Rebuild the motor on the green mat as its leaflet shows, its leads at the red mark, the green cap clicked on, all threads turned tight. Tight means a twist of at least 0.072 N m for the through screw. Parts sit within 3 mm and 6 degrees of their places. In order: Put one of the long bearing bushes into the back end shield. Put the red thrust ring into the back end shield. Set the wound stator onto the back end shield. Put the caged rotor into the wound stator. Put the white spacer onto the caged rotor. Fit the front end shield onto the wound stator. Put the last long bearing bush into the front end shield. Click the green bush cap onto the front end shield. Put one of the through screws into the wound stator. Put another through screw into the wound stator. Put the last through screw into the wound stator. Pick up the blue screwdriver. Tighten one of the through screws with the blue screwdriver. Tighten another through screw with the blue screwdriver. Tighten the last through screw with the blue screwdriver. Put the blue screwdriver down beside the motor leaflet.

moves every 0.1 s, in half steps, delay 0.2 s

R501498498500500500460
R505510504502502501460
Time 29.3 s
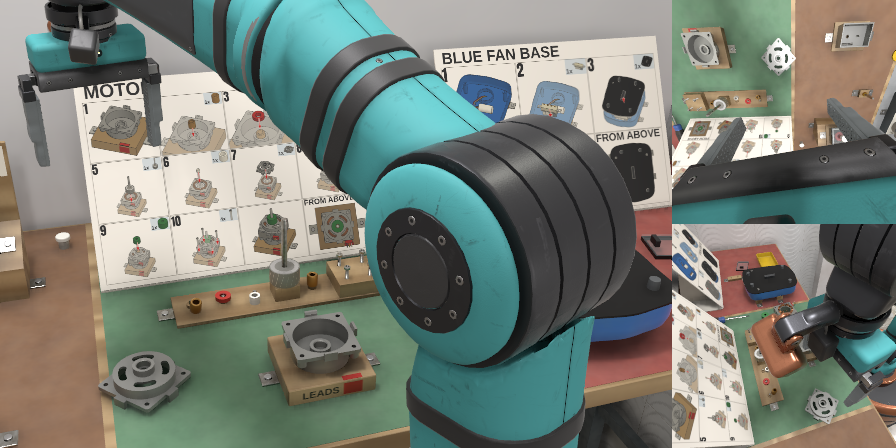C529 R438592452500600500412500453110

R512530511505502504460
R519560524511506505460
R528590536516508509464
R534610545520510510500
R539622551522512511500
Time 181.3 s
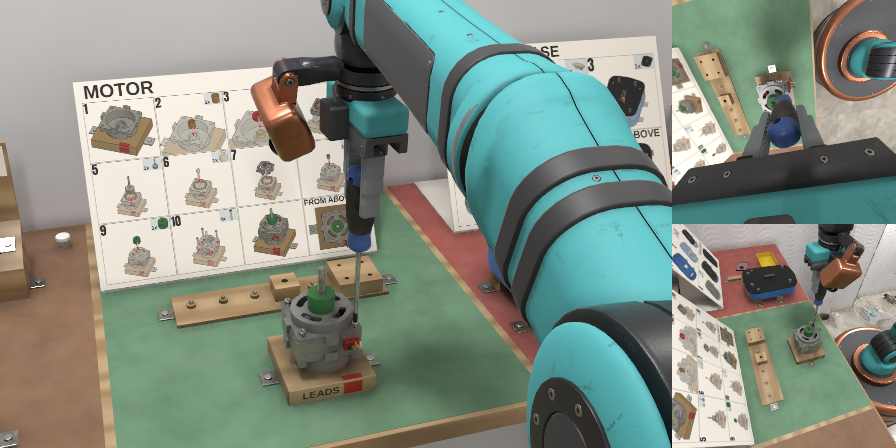C529 R510603443500600501515501401033

R500502493500644500500
R498502493498644499500
R496502495497642500500
R496502495497642500500
R496502495497642500500
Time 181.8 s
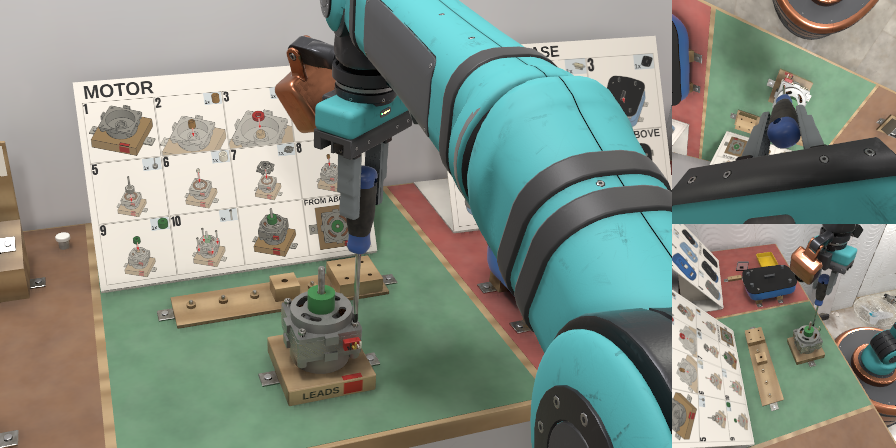C529 R510603442500600501424501435033

R496502495497644500500
R497502498499644502500
R496502499499644502500
R496502499499644502500
R497502500499644502500
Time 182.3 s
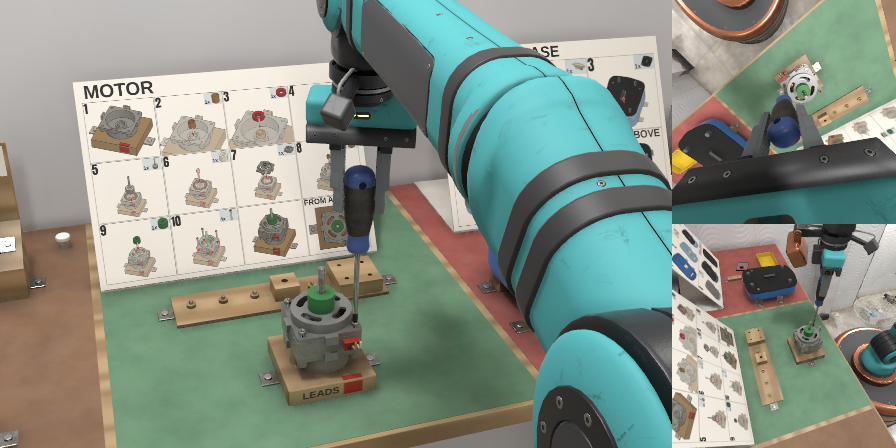C529 R509603442500600501404500529033

R497502500499644502500
R499502502499644502500
R499502502499644502500
R500502503499644502500
R500502503499644502500
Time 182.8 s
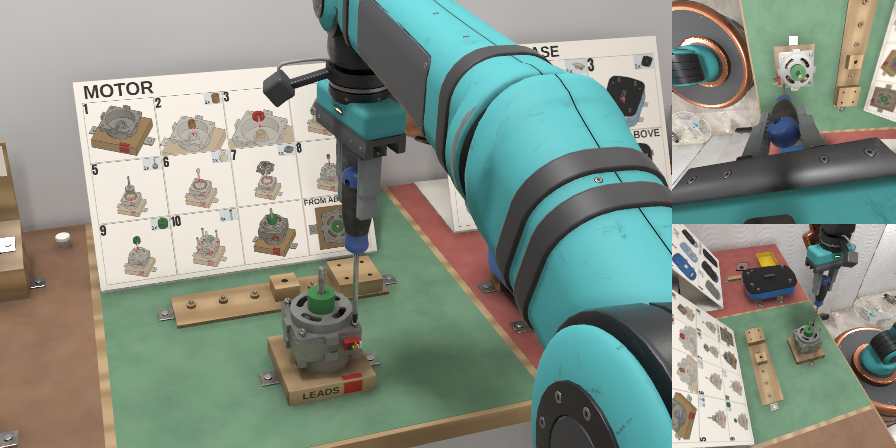C529 R508603443501600501475499597033

R502502501499644502500
R502502501499644502500
R504502501500644503500
R503502500500622503500
R503502500499580502500
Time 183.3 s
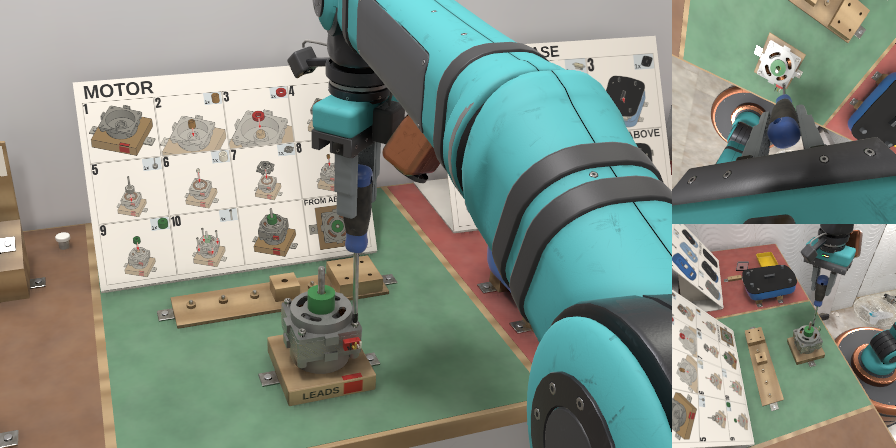C529 R509603443501600500569499573033

hold
hold
hold
hold
R500498497
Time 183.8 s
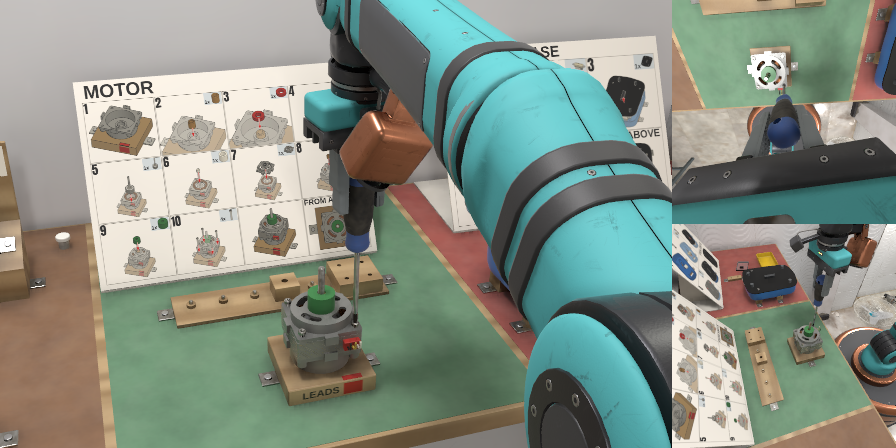C529 R509603443500600500589500545033

R500494497500494500500
R500494497500456500500
R498494496500412500500
R498494496499376502500
R498496496500362500500
R499496494500358500500
R499498494502356501500
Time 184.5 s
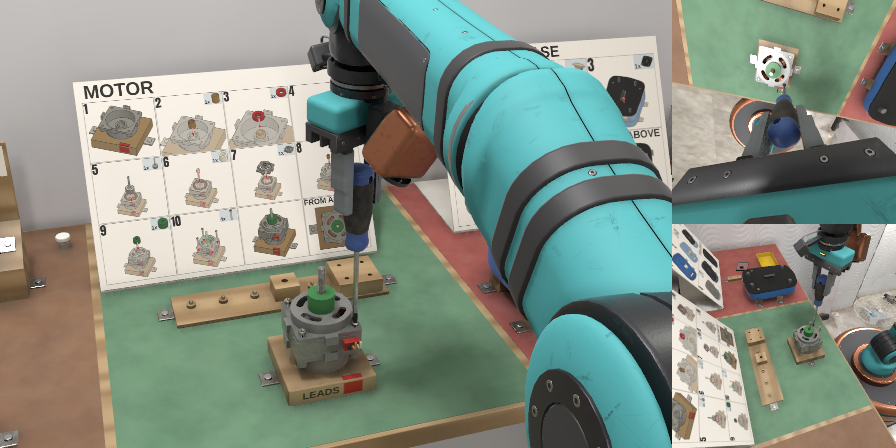C529 R508603443500600500559500581033

R500498493502356501500
R502498494500358500500
R502498494500358500500
R502498494500358500500
R502498494500356500500
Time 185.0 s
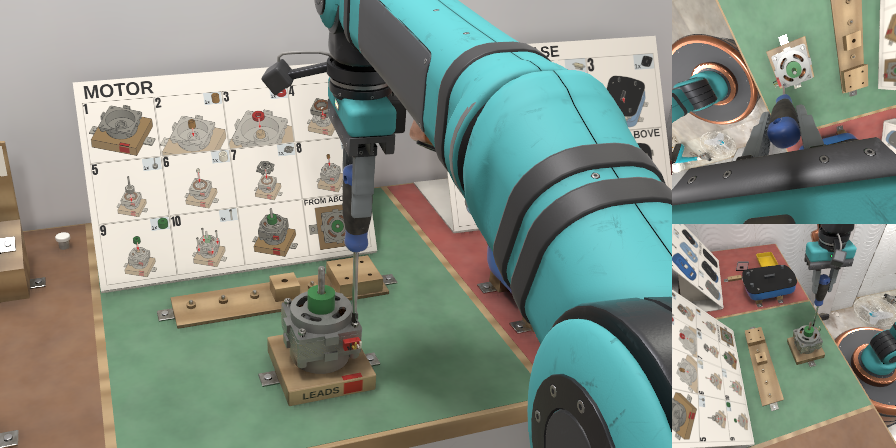C529 R508603442500600500462500593033

R504498495500356500500
R504498495500356500500
R505498496500358500500
R505498496500358500500
R504498498498358499500
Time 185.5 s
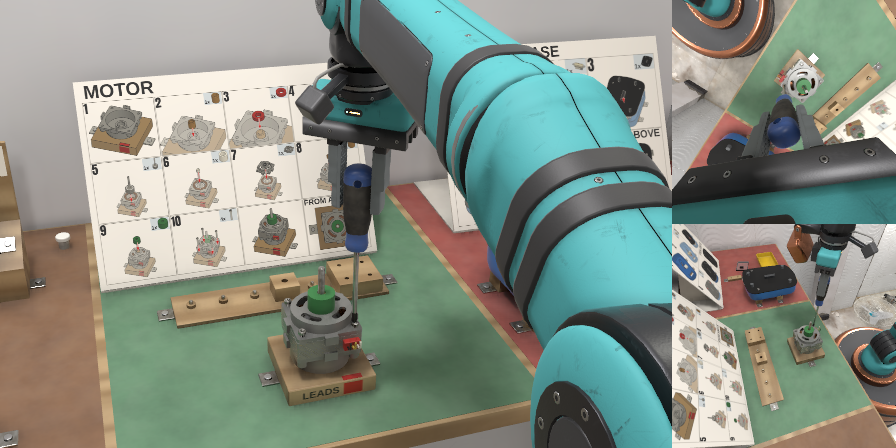C529 R509603442500600501401500516033

R504498498498356499500
R503498500498356499500
R504498501499356502500
R504498501497358500500
R504498501497358500500
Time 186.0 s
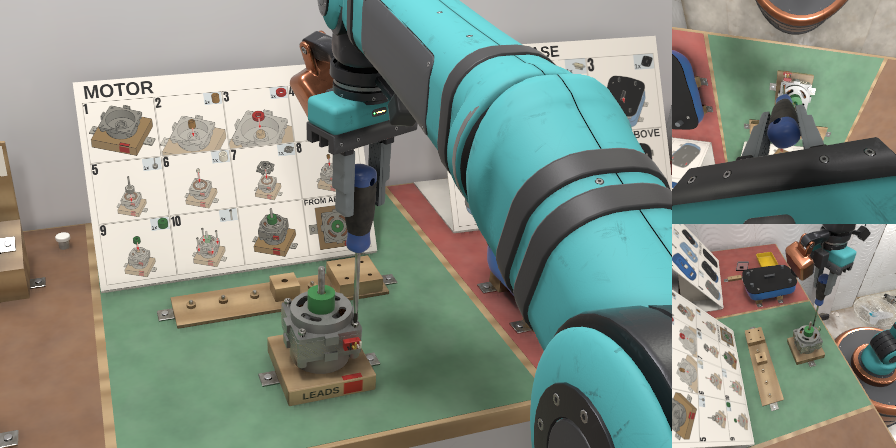C529 R509603442500600501434501425033

R502498501498358499500
R500498500500356500500
R499498502498360499500
R500502500497394500500
R500504500
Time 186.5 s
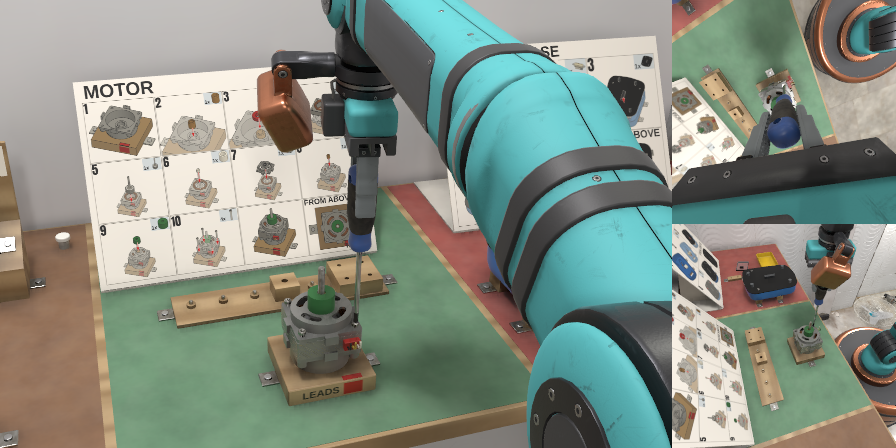C529 R510603443500600500529500404033

R501506498499514502500
R502506494498576499500
R502504494498620499500
R500502493498638499500
R500502493498644499500
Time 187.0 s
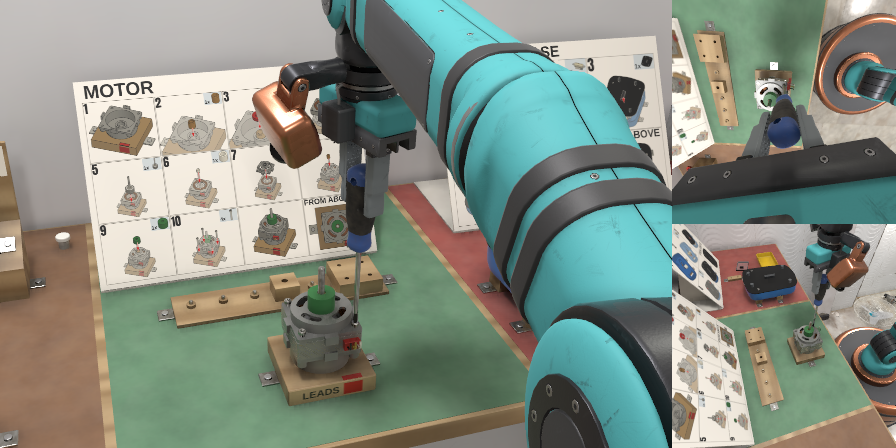C529 R510603443500600500541500409033

R500502493498644499500
R500502493498644499500
R498502493497644500500
R498502493497646500500
R496502495497646500500
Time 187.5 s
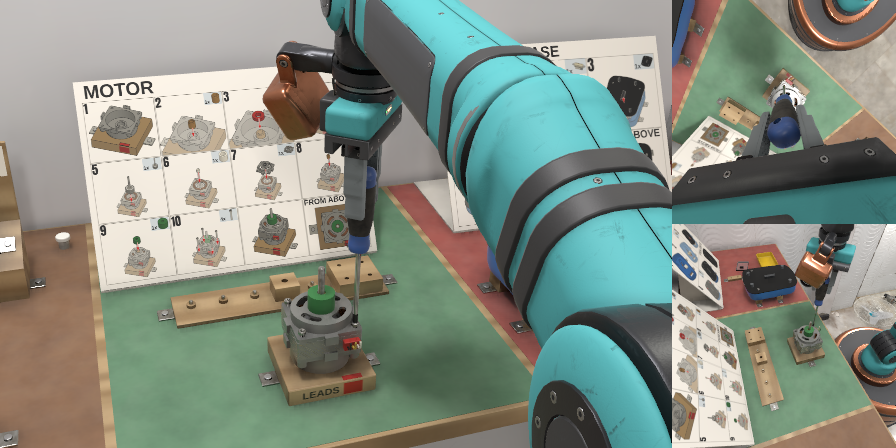C529 R510603442500600501446500416033

R496502495497646500500
R495502496497646500500
R495502496497646500500
R497502498497646500500
R497502498497646500500
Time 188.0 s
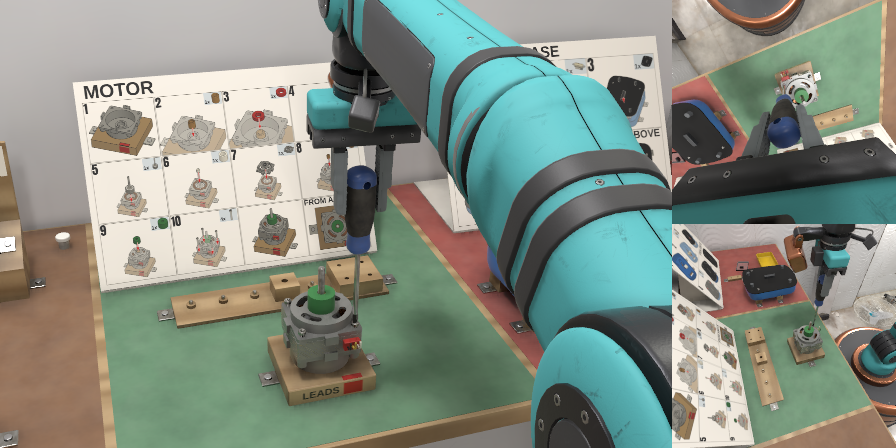C529 R509603442500600501400500503033

R496502499497644500500
R497502500497644500500
R497502500499644502500
R500502500499646502500
R500502500499646502500
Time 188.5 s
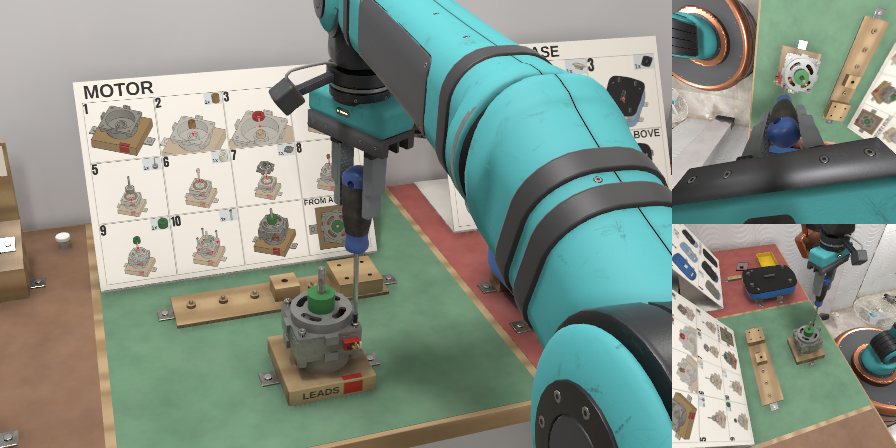C529 R508603443501600501449500586033

R502502501499646502500
R502502501499646502500
R502502501499646502500
R503502500499646502500
R503502500499618502500
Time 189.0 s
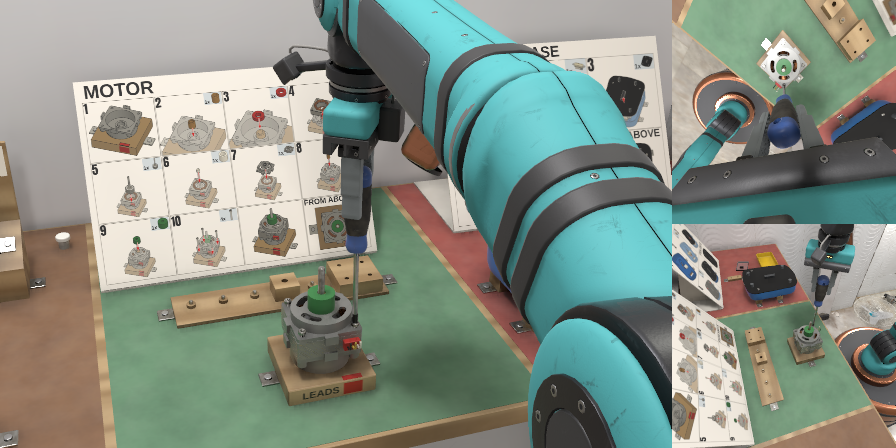C529 R508603443501600500547499588033

R503502500499574502500
hold
hold
hold
hold
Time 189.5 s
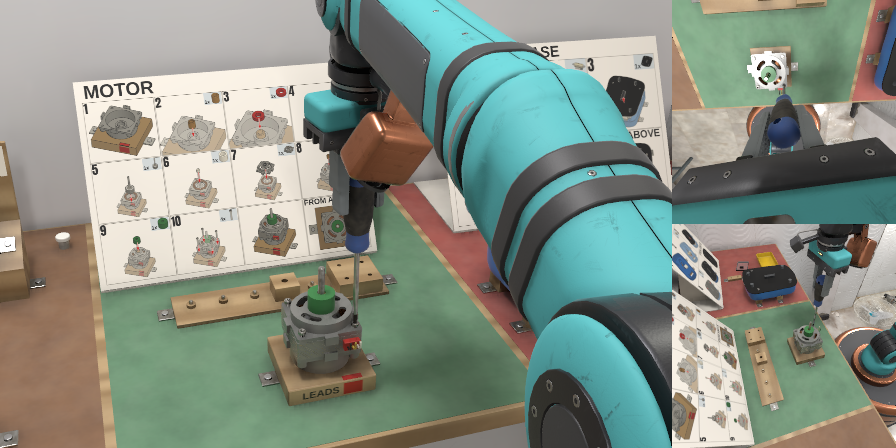C529 R509603444500600500590500545033

R500498497
R500494497500494500500
R500494497500456500500
R499494494499412502500
R499494494499376502500
R498496493499362502500
R498496493500358500500
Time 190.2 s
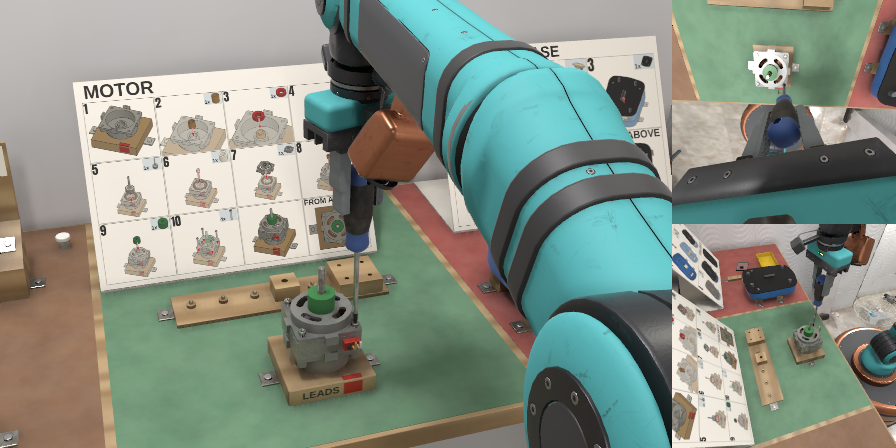C529 R509603443500600500574500568033

R499498494500356500500
R499498494502356501500
R502498494500356500500
R502498494500358500500
R502498494500358500500
